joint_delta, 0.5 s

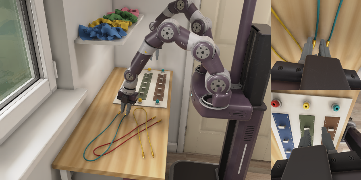R joints 37 23 14 96 0 46 40, 389 -433 130, 0 0 -100, -97 -24 0, 29. L joints -7 30 24 96 2 21 82, 488 135 30, 16 -3 -99, 96 -22 16, 19. Torso joints 640. Base. Camera 271 1200 713, 13 -88 -46, -99 -15 0

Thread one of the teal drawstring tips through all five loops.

R499501500499500501500500 L505525509487506480483500 B500500500
